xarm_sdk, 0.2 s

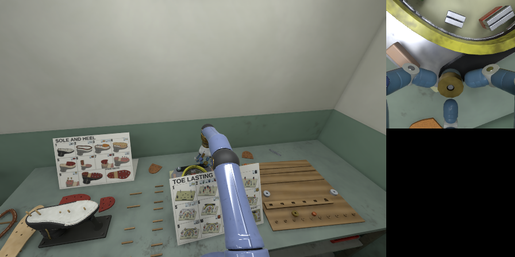R 697 -55 78, -1 1 -100, 90 44 -1, 37, tips 0 -26 133, 23 13 133, -23 13 133. Base. Camera 28 137 807, 82 -14 -56, -16 -99 0
arm.set_servo_cartesian([697.2, -55.0, 78.3, -179.4, -0.6, 116.1])
arm.set_gripper_position(219)
arm.move_thumb(0.0, -26.1, 132.7)
arm.move_index(22.6, 13.2, 132.6)
arm.move_middle(-23.0, 13.4, 132.6)
base.move(0.0, 0.0, 0.0)

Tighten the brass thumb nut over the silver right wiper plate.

arm.set_servo_cartesian([696.2, -54.8, 78.1, -179.8, -0.9, 145.6])
arm.move_thumb(0.0, -26.4, 132.0)
arm.move_index(22.5, 13.4, 132.2)
arm.move_middle(-22.9, 13.3, 132.7)
